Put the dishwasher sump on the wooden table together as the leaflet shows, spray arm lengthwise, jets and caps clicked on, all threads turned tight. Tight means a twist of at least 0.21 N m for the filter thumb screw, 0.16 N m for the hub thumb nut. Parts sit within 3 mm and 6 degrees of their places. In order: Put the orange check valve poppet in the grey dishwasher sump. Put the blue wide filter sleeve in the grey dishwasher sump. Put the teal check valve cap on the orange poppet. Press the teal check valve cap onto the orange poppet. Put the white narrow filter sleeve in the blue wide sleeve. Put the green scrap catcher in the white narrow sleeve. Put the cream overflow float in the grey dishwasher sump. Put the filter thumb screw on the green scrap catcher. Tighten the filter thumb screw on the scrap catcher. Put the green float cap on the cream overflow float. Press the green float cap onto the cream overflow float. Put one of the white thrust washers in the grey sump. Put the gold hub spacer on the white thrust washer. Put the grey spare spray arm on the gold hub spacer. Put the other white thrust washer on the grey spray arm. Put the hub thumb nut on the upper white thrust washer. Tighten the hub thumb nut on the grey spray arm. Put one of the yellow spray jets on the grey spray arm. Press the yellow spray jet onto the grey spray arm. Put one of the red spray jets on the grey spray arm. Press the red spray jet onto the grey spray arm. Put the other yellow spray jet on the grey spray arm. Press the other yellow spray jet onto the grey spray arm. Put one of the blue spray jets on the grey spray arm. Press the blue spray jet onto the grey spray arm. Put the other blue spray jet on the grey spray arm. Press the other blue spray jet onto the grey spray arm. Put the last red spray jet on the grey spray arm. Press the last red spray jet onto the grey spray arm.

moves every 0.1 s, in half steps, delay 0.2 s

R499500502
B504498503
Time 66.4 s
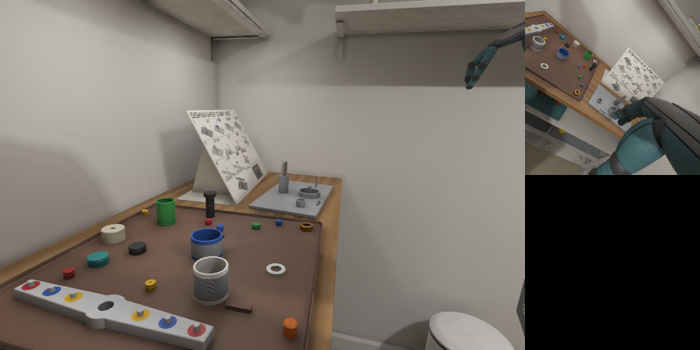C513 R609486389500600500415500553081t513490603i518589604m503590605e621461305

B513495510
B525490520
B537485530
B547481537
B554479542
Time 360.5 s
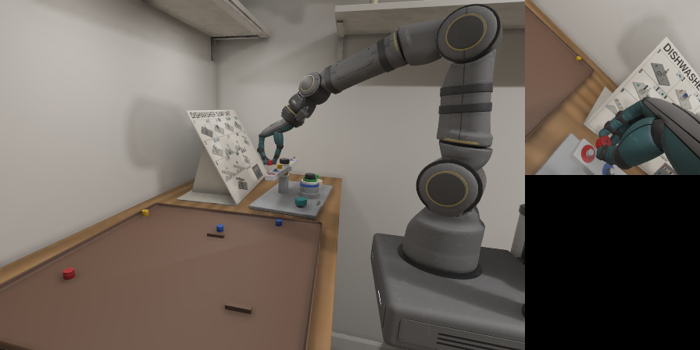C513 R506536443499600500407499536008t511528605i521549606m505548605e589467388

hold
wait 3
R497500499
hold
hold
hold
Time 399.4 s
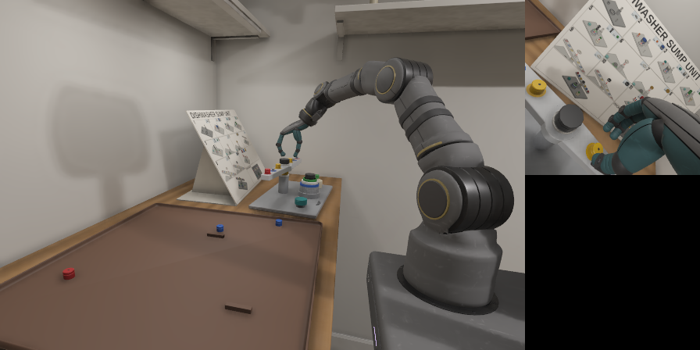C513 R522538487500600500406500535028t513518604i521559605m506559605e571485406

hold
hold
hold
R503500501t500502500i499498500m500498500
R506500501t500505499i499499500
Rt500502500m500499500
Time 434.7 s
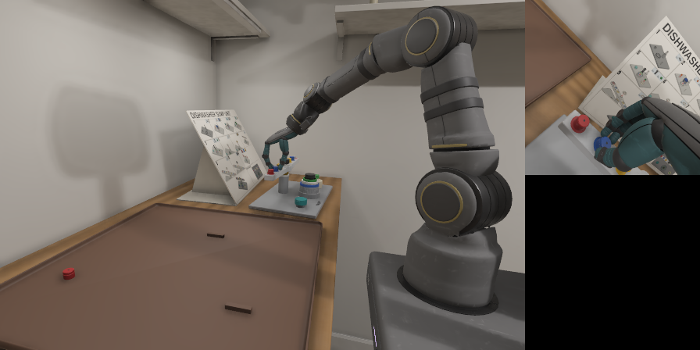C513 R509540452500600500406500535012t513526605i520550606m505551606e571471380

Rt501507498i499495498m500498498
R498496501t501507499i500496499m500499499
R498492501
R497490502
R498492501m500498499
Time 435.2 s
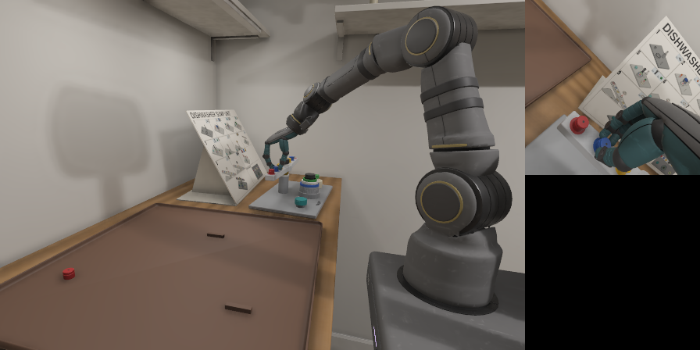C513 R509540452500600500406500535010t513526605i521548606m505550605e571471380

hold
hold
R497502499t500503499i499498499m500499499
R497504499t500499500i500499500m500500501
Ri500501500m500501500
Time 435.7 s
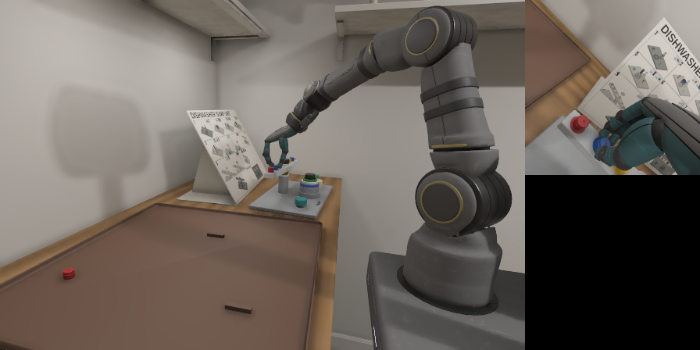C513 R509539452500600500406500535010t513526605i521548606m505550605e571470380

R500496500t500499500i500502500m500502500
R499478498t500498500i500503500m500503500
R493462493t500497500i500503500m500503500
R471458469t500493500i500510500m500508500
R447466441498496501500t500490499i499513499m500511499
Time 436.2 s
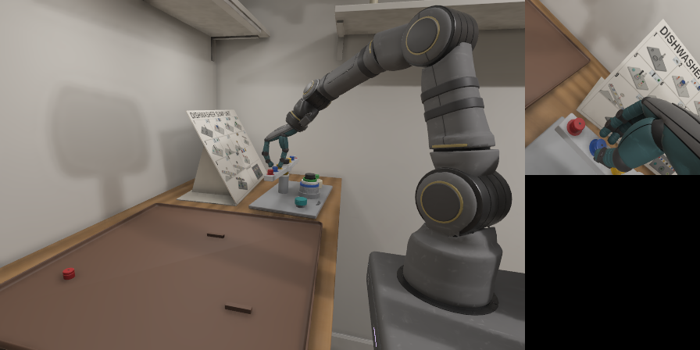C513 R508535451500600500406500535017t512523605i521552606m505553606e571470379

R426480419t500493499
R416492408500494500500
R413504403500494500500t500499500
R412512402500494500500
R412518402500494500500
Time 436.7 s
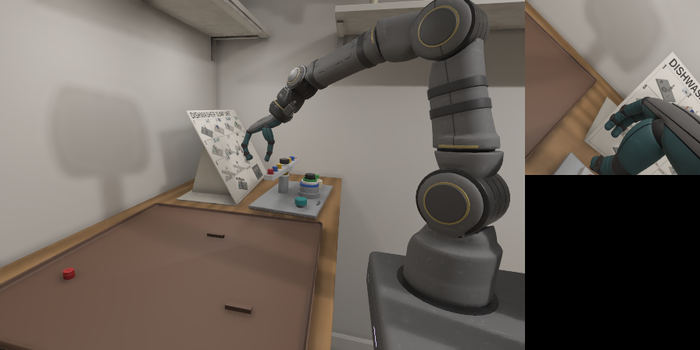C513 R493532434500600500405500532036t512515604i520564605m505564605e571469373

R412520404500494500500
R413520403
R413520403498496501500i500499500
R413522403
R412524404
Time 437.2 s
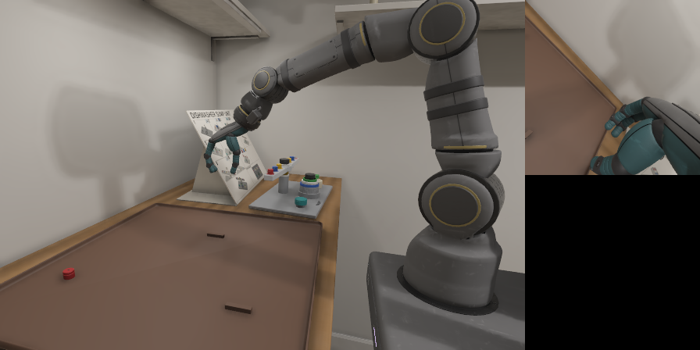C513 R473536411500600500404500528037t512515604i520564605m505564605e566470372

R414524405
R414526405
R414526405
R414528405500502500500
R414528405500504500500
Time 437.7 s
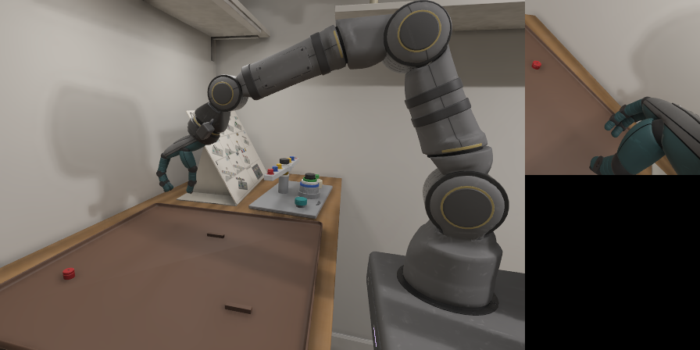C513 R453542389500600500404500528036t512515604i520563605m505564605e554474371

R414530405500506500500
R415532407499506503500
R418534407499506503500
R421536412501506502500
R429538422500506500500
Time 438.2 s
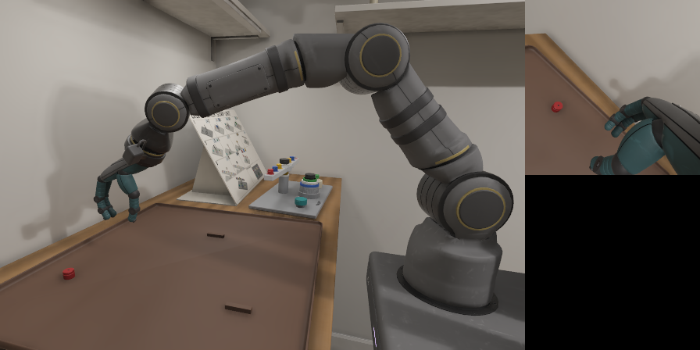C513 R434549367500600500405500532036t512515604i520563605m505564605e536485363

R449542445501506502500
R471540469
R490526488
R496510498498500501500
hold
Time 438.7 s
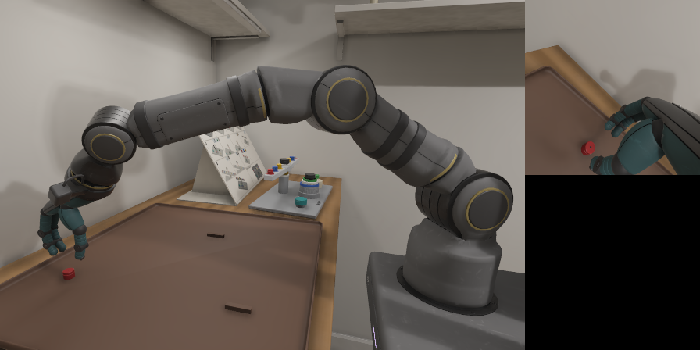C513 R423558354500600500406500535036t512515604i520563605m505564605e526497357

hold
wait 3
R502498503
hold
hold
hold
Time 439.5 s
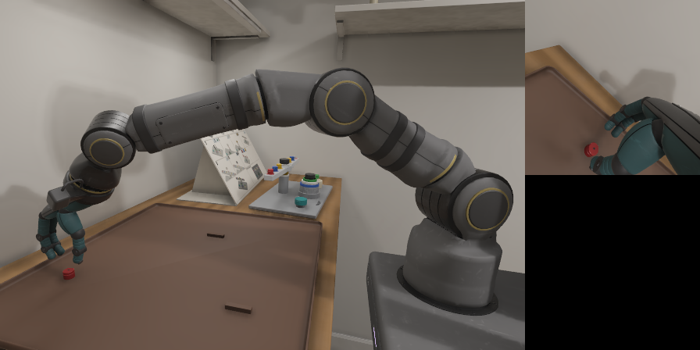C513 R423558354500600500406500535036t512515604i520563605m505564605e526497357

R501512502t500503500i500498500m500498500
R501524502t500505500i500495500m500496500
R501532502m500496500
R501530502t500504500i500495500m500496500
R501524502t500504500i500495500m500496500
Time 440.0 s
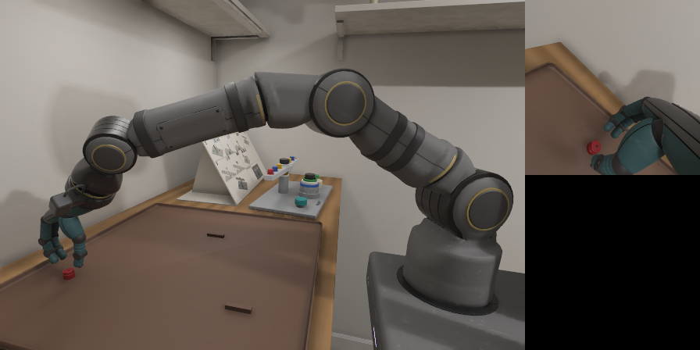C513 R423562354500600500406500535029t512518604i520559605m505560605e525498357

R501516502t500504500i500495500m500496500
Rt500504500i500495500m500496500
Rt500504500i500495500m500496500
Rt500504500i500495500m500496500
Rt500504500i500495500m500496500
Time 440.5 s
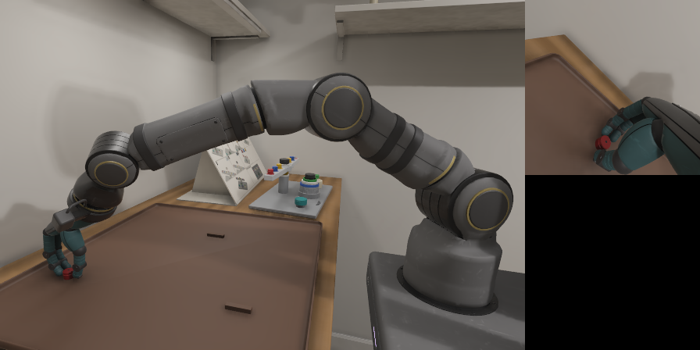C513 R423565354500600500406500535017t513524604i520552605m505554605e525499356

Rt500502500m500496500
Rt500499500i500500499m500496500
Rm500495500
Rm500495500
Rm500495500
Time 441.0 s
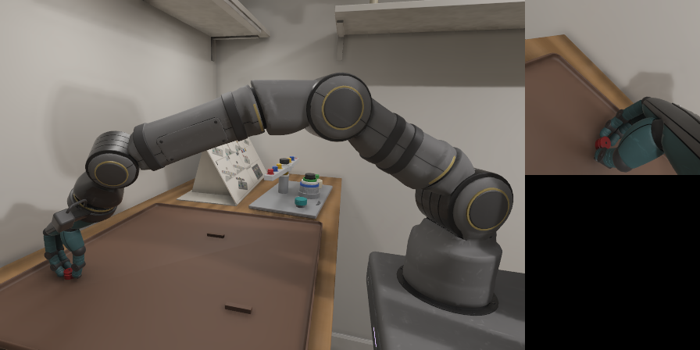C513 R423565354500600500406500535012t512524605i520550605m505548605e525499356

Rt501505499m500500499
R500492500t501506499i499499500m500500499
R500484500
R501474502i499498500m500498499
R503466505t500505499i500497499
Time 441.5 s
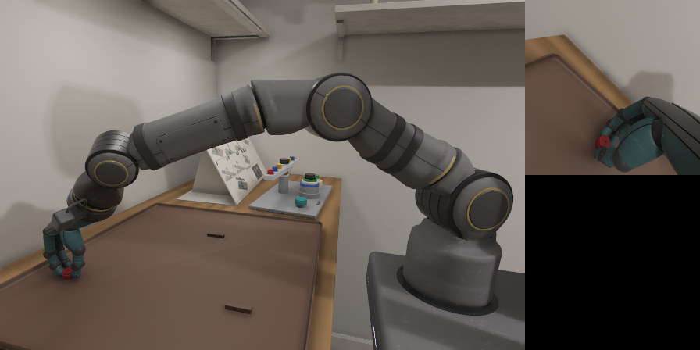C513 R423564354500600500406500535010t513526604i520551605m505547605e525499356

R515458524i500496499m500497499
R530454545500502500500t500506499
R550458572500504500500
R564462590500506500500i499496499
R571464602499508498500t500507498m499497499
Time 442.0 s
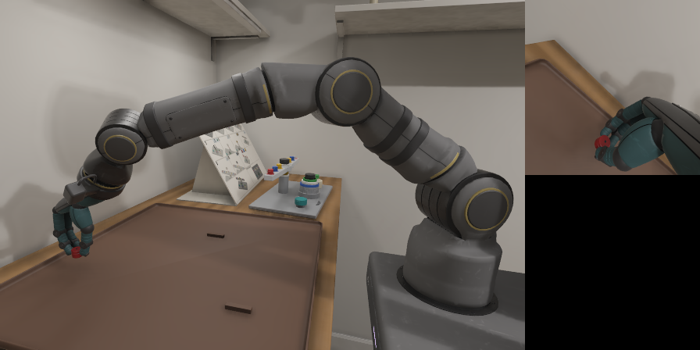C513 R428556361499600500407500536009t513527605i520550605m506546605e530491360

R573466605499508498500
R574468607501510497500t501508498i499495499
R576470606501510497500
R573472605500510500500i499495498
R573472605500512500500
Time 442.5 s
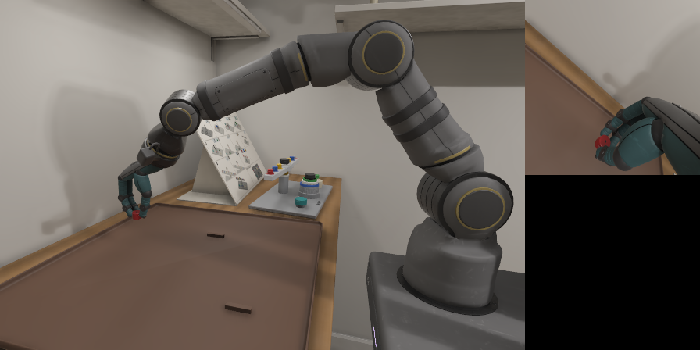C513 R444548385500600500409500542008t512527605i520550606m505545605e544479367

R573474605499514498500
R574472607501514497500
R574474607501514497500
R574474607499514498500
R573476605499514498500
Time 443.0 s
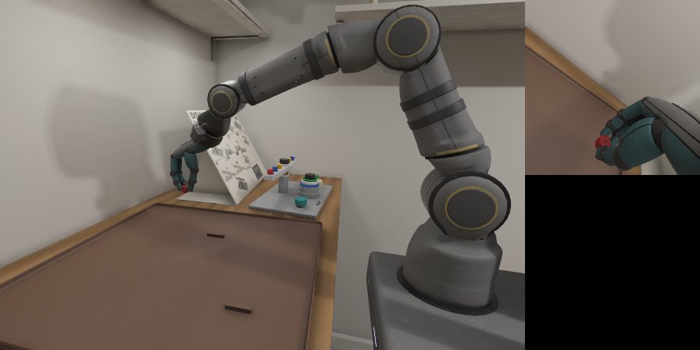C513 R461542410500600500414500551008t512527605i520550605m505545605e556473372

R573476605500516500500
R573476605500516500500
R573476605500516500500
R574478607501516497500
R574478607501516497500
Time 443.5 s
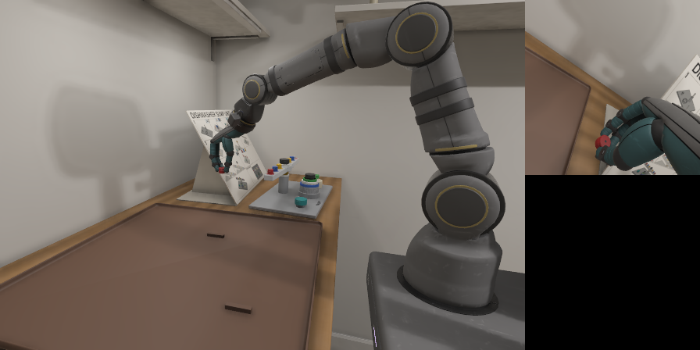C513 R478536434500600499421501561008t512527605i520550605m505545605e562471376

R574478607500516500500
R574478607500516500500
R573480605500514500500
R573482605502514499500
R576484606502514499500
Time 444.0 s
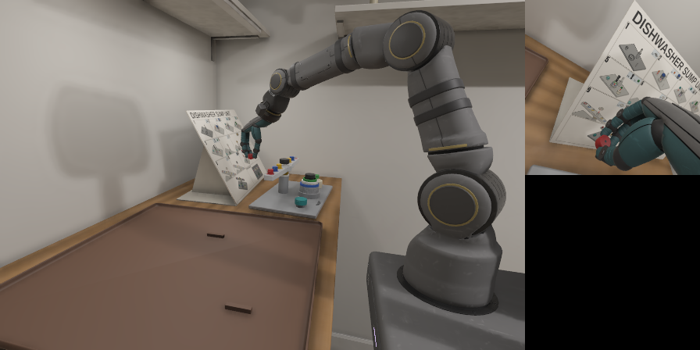C513 R497531461501600498430502571008t512527605i520550605m505545605e563473382

R576486606499512498500
R574492607500512500500
R574502607500512500500e508536568
R574508607502510499500e511542574
R574512607500510500500
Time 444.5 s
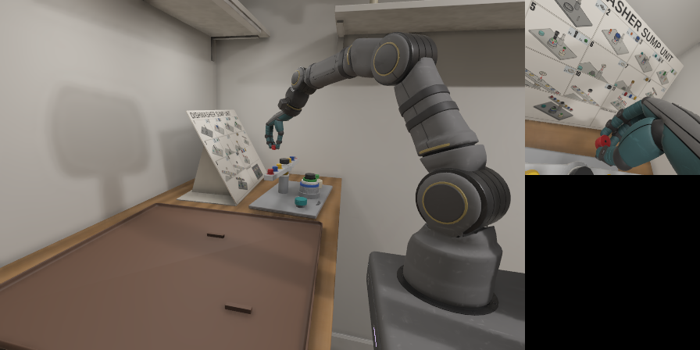C513 R512529483501600498437502577008t512527605i520550605m505545605e563479395

R570518600500508500500
R561524589500506500500i499494498m501499500
R545530564502504499500
R526532538
R511522517
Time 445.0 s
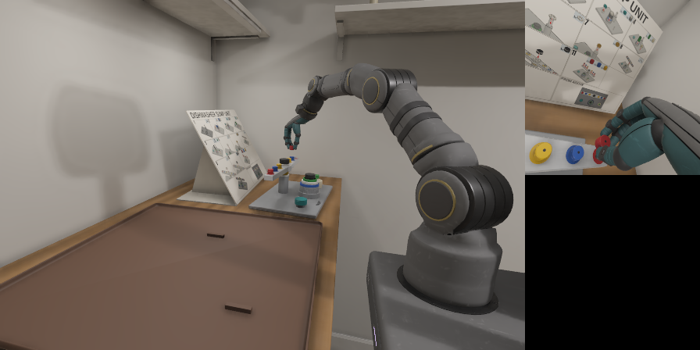C513 R527534505501600497441503581008t512527605i520550605m505546605e566492411

R502510506
hold
hold
hold
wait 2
R499500498
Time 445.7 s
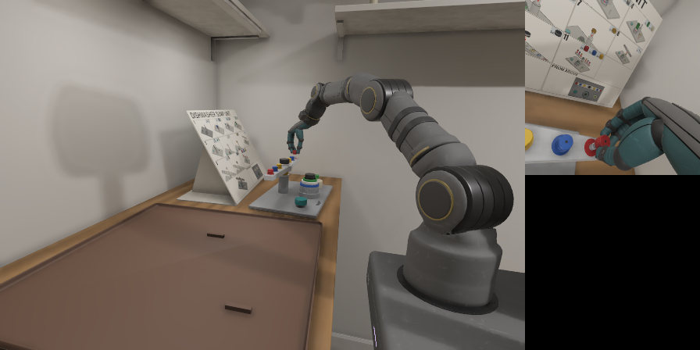C513 R529537507501600498442502581008t512527605i520550605m506546605e566494413

R498500497
hold
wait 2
R499502498497500502500
R501504497496500505500
R501508497496500505500
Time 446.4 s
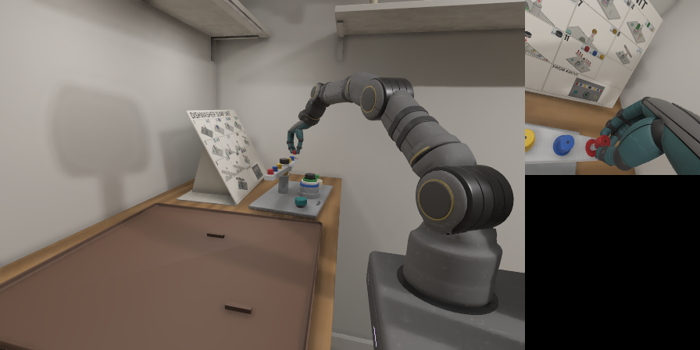C513 R529537507501600498442502581008t512527605i520550605m506546605e566494413

R501508497
R500510500
R500510500
R500510500
R500508500
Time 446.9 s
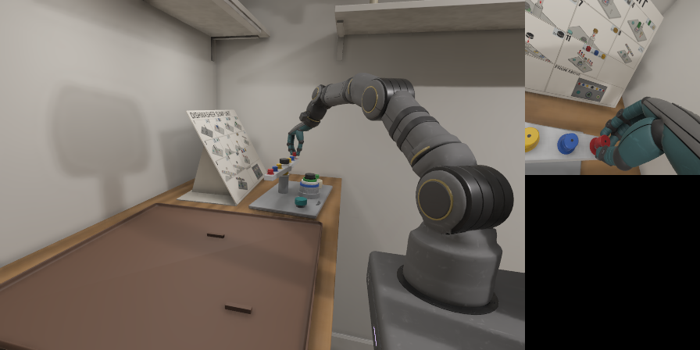C513 R529539506499600496441503581008t512527605i520550605m506546605e567494413

hold
R499504498
hold
hold
hold
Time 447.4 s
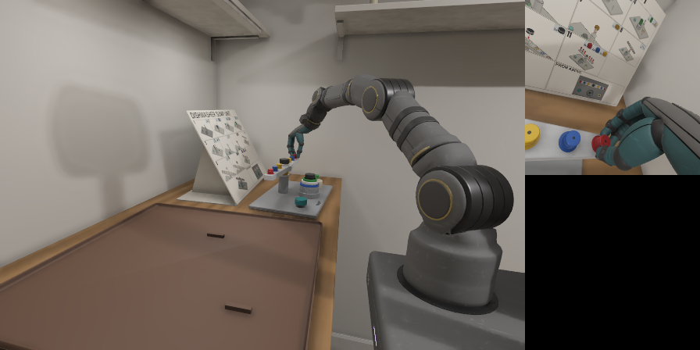C513 R529540506499600496441503581008t512527605i520550605m506546605e567494413

R497498499t501504499i499497499
R497496499t501500500i500499500m500499500
R499494498t500499500i500501500m500501500
R499490498t500498500i500502500m500502500
R499480498504500500500t500498500i500502500m500503500
R499472498509500499500t500497500i500503500m500503500
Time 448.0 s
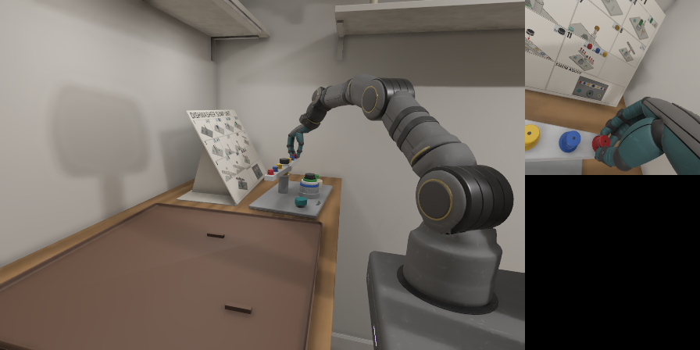C513 R529539506499600496441503581012t512525605i520552605m506547606e567494413

R496476498t500493500i500508500m500513500
R493484500i500507500
R488494507t501496500m500508500
R486500516t501499500
R484502520
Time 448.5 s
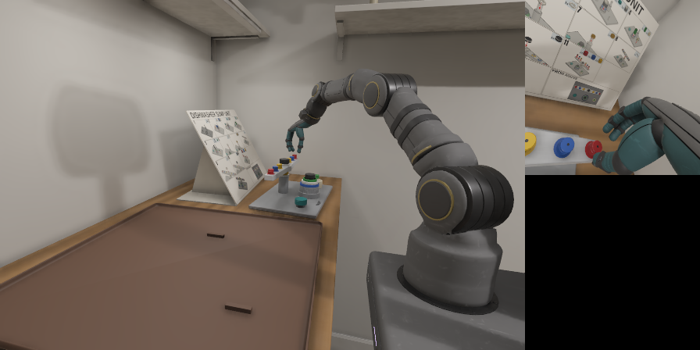C513 R528535507499600500442500581028t512519605i520559605m506559606e566492412

R486502518
R489500512
hold
R498500501
hold
